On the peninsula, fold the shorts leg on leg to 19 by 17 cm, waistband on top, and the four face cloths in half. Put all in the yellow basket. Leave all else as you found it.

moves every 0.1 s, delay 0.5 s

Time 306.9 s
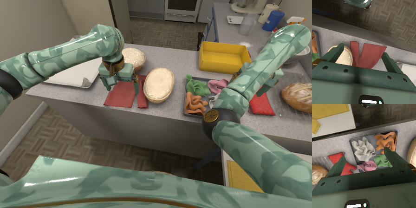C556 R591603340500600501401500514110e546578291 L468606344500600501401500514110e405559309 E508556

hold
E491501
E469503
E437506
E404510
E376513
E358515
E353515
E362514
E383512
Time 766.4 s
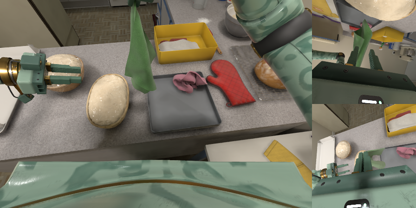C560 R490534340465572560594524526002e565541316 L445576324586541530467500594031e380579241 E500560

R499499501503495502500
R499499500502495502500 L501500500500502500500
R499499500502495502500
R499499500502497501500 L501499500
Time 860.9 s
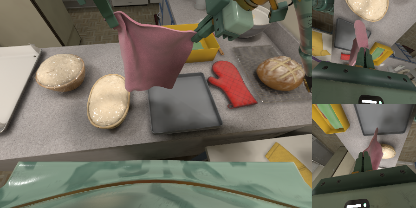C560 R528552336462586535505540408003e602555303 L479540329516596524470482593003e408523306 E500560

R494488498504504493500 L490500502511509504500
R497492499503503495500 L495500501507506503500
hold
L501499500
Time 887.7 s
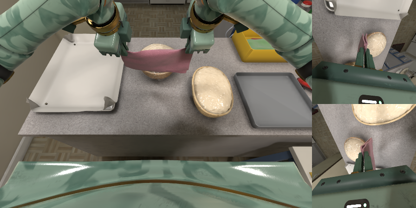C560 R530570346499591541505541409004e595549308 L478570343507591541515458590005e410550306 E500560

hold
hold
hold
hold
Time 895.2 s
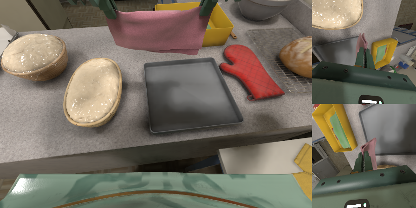C560 R531537338499590544505544410004e596519305 L480537335508589545515455588005e411520304 E500560

R521500534509501501500e497532502 L521500533511502498500
R521500535509501500500 L521500534511502497500
R521500536510501500500 L520500535511502497500
R520500537510500500500 L520500535511502498500
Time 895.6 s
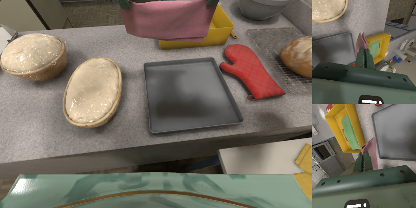C560 R538537350498584554504554416004e600525305 L486537346512583555516444581005e417528308 E500560

R520500537509500500500 L520500535511501498500
R519500537509501500500 L519500534511501497500
R517499536510501500500e492517500 L518500534511502497492
R516499536510500500500e490516501 L516501534511503498500
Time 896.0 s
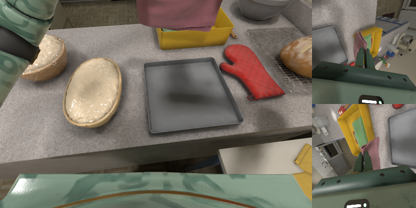C560 R546537365498578563503563423004e599538305 L495538360516574565516433573005e430541311 E500560

R514500535510500500500 L515501533511503498500
R512501535510501500500 L513500532511502497500
R509500533510500500500 L511500530510502497500
R507502532508500500500 L508503529509501498500
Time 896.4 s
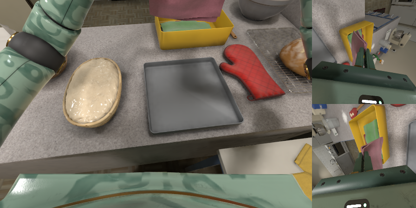C560 R554537381498570572502572430004e596547305 L503538375519565574515424563005e440548311 E500560

R505505532506500501500 L506506530507500498500
R504510533505500501500 L506510531506500498500
R503514534505500500500 L505512531506501498500
R502517533505500500500 L504514530506501498500
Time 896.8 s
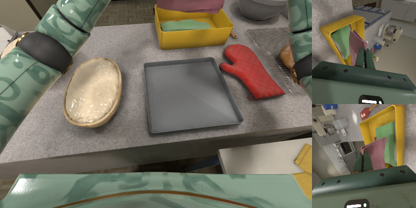C560 R560538396498561579502579439004e593551306 L509539390523554581515416552004e444548311 E500560

R501517532505500500500 L503515529506500498500
R501517531504500500500 L502515527506500498500
R501517529504500500500 L503514526506500499500
R500515526505500500500 L503512524505500499500
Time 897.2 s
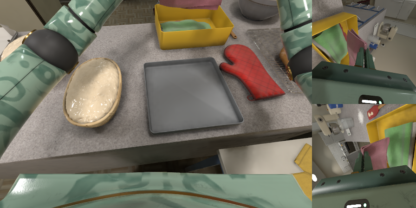C560 R563542410498555583501583445004e590550307 L512543403525546585513411545004e448547312 E500560

R500512522505500500500 L502509520505500499500
R500505513 L501505511504500499500
hold
hold
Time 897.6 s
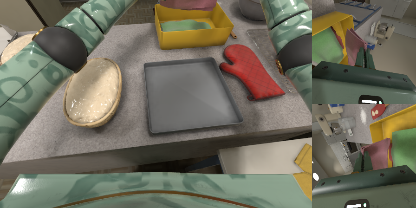C560 R564550424498551586502586449004e583547310 L513550415526540588511408538004e454546311 E500560

hold
L500499500
hold
hold
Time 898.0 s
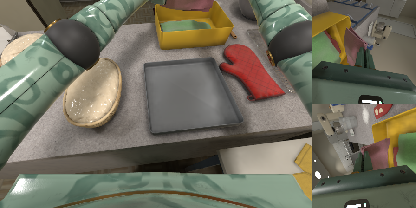C560 R564555431498547588502588453004e575543312 L514554422527535590511406533004e463541310 E500560

R501498499
hold
hold
hold
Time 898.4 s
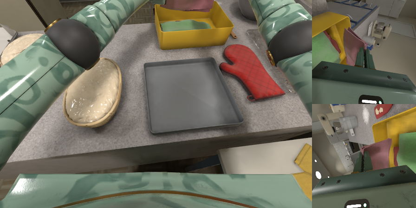C560 R564554431498547588502588453004e575543312 L514554422527535590510406533004e463541310 E500560

hold
hold
hold
hold
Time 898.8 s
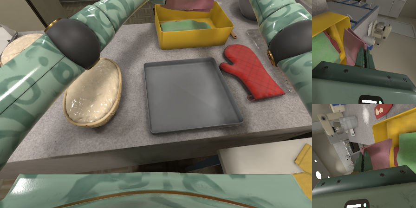C560 R564554431498547588501588453004e575542312 L514554422527535590510406533004e463541310 E500560

hold
hold
hold
hold
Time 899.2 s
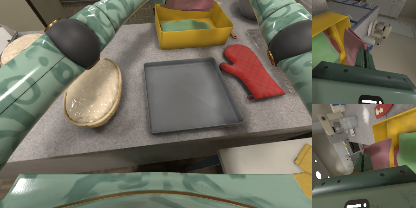C560 R564554431498547588501588453004e575542312 L514554422527535590510406533004e464541310 E500560

hold
R500505499500500500500 L500504498
R500511499499500500500 L500510498
R500516500 L500515498501500499500
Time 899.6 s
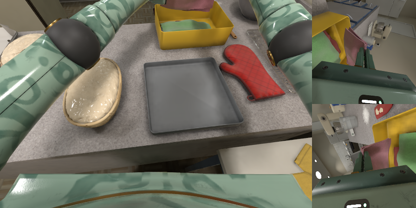C560 R564554431498547588501588453004e575542312 L514554422527535590510406533004e464541310 E500560

R499517500499500500500 L500515498
R500517499499500500500 L500514496
R500515498498500500500 L500512495500500500500
R501513495496500500500 L500511494497499501500
R501510492495500500500 L501508492494500502500
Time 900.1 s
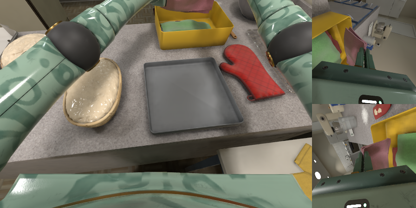C560 R564557431498548588501588452004e575543312 L514556422527535590510406533004e463543310 E500560

R502509487494500500500 L503507487492500503500
R503508483493500500500 L503507485492500503500
R504508481492500500500 L502507485491500502500
R503507482492500500500 L501507485491500502500
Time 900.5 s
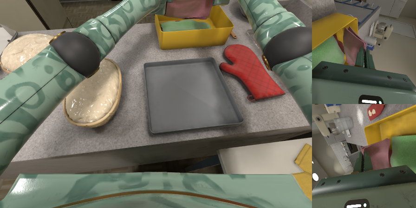C560 R564564431498550586502587450004e574545312 L514562421527534590510406533004e461548310 E500560

R502508484492500500500 L502507486492500503500
R502509486492500500500 L502507487492500503500
R502508487492500500500 L502507488492500502500
R502508487492500500500 L502507489492500502500
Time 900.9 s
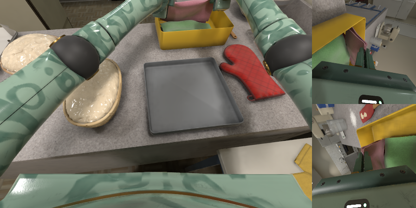C560 R565568426498557582502582443004e578549311 L515566416525544586513410542004e460549309 E500560

R502508488491500500500 L501508489492500502500
R502508489491500500500 L501508489492500503500
R501508489492500500500 L502508490493500502500
R501509489493500500500 L502507491494500502500
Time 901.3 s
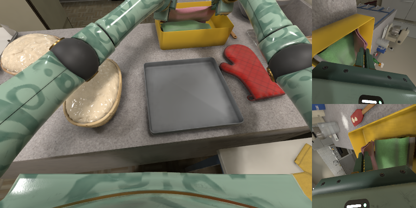C560 R566572420498566575502575434004e581553309 L516569411523555580516416553004e459550309 E500560

R502509490493500499500 L501507491494500502500
R502508490493500500500 L501507491494500502500
R501507491493500500500 L501507491494500502500
R501506492494500500500 L501506492494500502500
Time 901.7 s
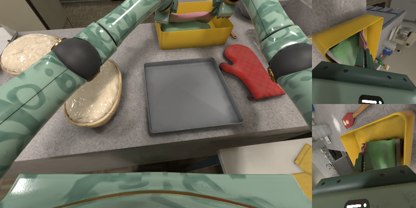C560 R567576415498574567502567426004e582553309 L516573406521564574518423561004e461550309 E500560

R500503495
R500500498498500500500 L500500498
R500499499
hold
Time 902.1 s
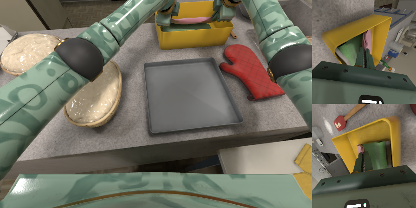C560 R568580411498580559502559420004e582553309 L517576403520571568520429568004e462550309 E500560

L500499499499500500500
R501500497499500500500 L500499496498500500500
R501501495498500500500 L501498492496500501500
R501501494497500499500 L501498491495500502500
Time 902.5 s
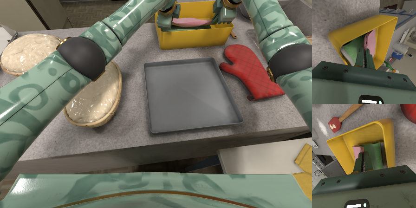C560 R568581409498584555502555416004e581553309 L517578401519574564521433571004e464549309 E500560

R501500495497500499510 L501498492496500502510
R500499497498500500505 L500498496497500501504
R499499499499500500510 L500498498
R500499499500500500500 L501498499500500500506
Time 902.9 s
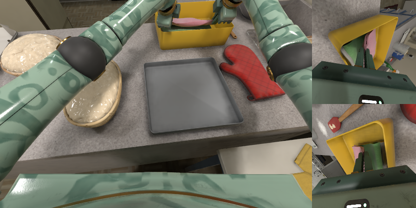C560 R568581409498584554502554416004e581552309 L517578400519575563521434572004e464549308 E500560

R500499499
L500499499
R499499499500500500508 L500499499500500500507
R500498499 L499498499
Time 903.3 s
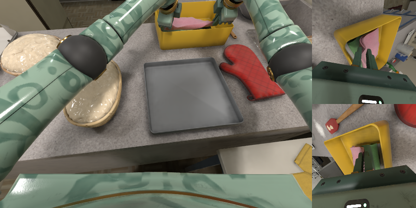C560 R568582407499586552503552414004e581552309 L518578398517579559522438575007e465548308 E500560

R500497499 L500497499500500500503
R500492498 L500492499501500499500
R500487497501500500504 L500487497502500499503e492498503
R501480495 L500481495502500499500
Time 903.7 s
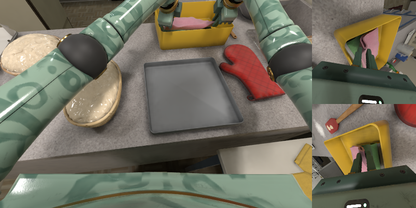C560 R568582407498586552503552414014e581552309 L518577398517579559522438575013e465547308 E500560

R501474493501500500505 L501477494502500500504
R502468492 L501473493502500500500
R502465491501500500504 L501470492502500499505
R501461490 L501467491
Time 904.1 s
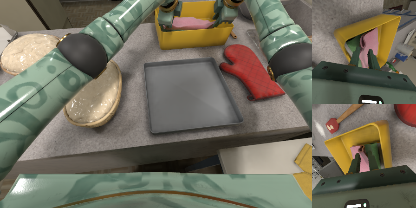C560 R568581407499586551503552414022e581552309 L518576398517578560522438575023e465547309 E500560

R501458489501500500505 L501466490501500500505
R502460489 L502468489501500500500
R502466491 L502473491501500500500
R501480495 L501484495501500500500
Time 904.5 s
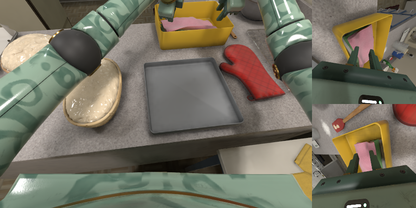C560 R569570405499585553503553415031e584550309 L518567396518576562522435573030e462546310 E500560

hold
hold
hold
R502492488499500500512 L495492488498499500511
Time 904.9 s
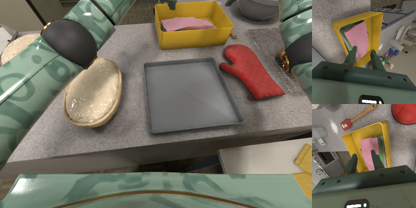C560 R570554400499584554503554416040e585545310 L519553392518575564521434572040e461542310 E500560

R504485477498500500523e513500496 L491485477496498501523
R506482473497500500500 L489482472496498501500
R507483473496500500512 L490482472495498501512
R506483474496500501500 L489484473495498501500
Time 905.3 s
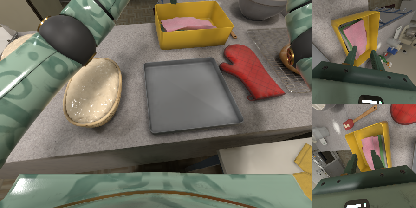C560 R570549399499584554503554416040e585542310 L519549390518574564521433571040e461540310 E500560

R506482474496500500511 L489483474495497502511
R506482473497500500500e522486492 L489482473495497502500
R506482473497500500512e529477488 L490481472495498502512e489484503
R507483473496500500500e530472485 L490483472495498502500e479474504
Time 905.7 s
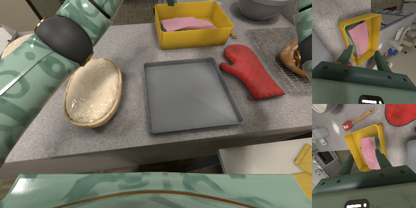C560 R571544392499585552503552415063e589543309 L516545383517577562520436574063e459541311 E500560

R506483473495500500512e526473485 L488483472494497501512e473464503
R506482472496500501500e522475485 L488483472494497501500e471459501
R506483474496500501500e520476485 L489483474494498501500e477462498
R504490484e512483489 L493489483496499501500e487477498
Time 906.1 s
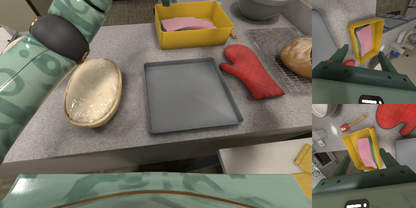C560 R574537381499587549503549413086e596539306 L512538372513581557518441579086e457540311 E500560

R501496494
R500500499
hold
L500499498
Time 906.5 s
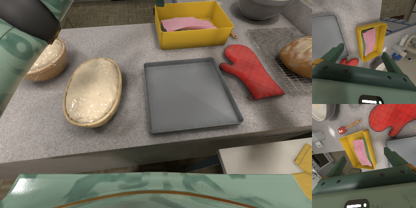C560 R577530370499590544503544410110e608529300 L508531361510585552516447583110e447527312 E500560

hold
hold
R499499499
hold
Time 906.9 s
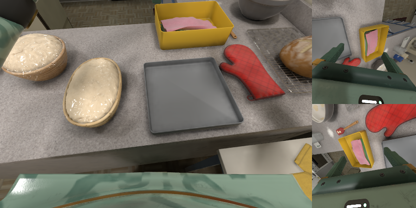C560 R578528366499591542503542409110e611524297 L506528357509587549516450585110e444521312 E500560

hold
hold
hold
hold
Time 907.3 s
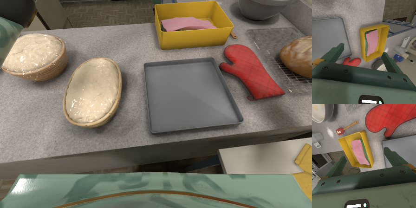C560 R578528366499591542503542409110e611524298 L506528356509587549516450585110e443521312 E500560

hold
hold
hold
hold
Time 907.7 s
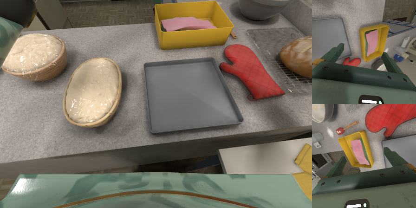C560 R578527366499591542503542409110e611524297 L506528356509587549516450585110e443521312 E500560

hold
hold
hold
hold
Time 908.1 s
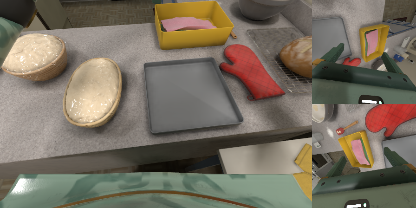C560 R578528366499591542503542409110e611524297 L506528356509587549516450585110e443521312 E500560

done
